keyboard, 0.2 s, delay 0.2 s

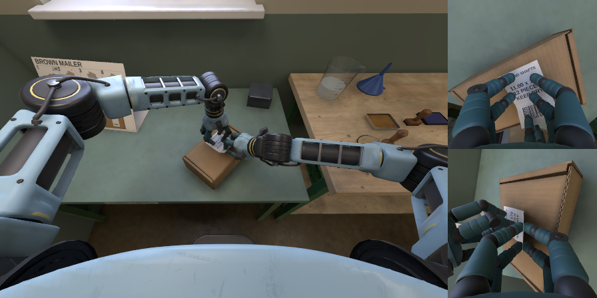R 24 495 331, -50 70 50, 57 71 -42, 0, tips 19 -4 130, 19 7 130, -19 6 131, -19 -5 131. L -30 502 376, 0 100 0, 92 0 39, 22, tips 18 19 131, 19 -19 131, -19 -19 131, -19 20 131. Base. Head 0 57. Camera 607, 0 84 54, 100 0 0

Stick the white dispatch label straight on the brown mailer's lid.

L> f5 s1 x1
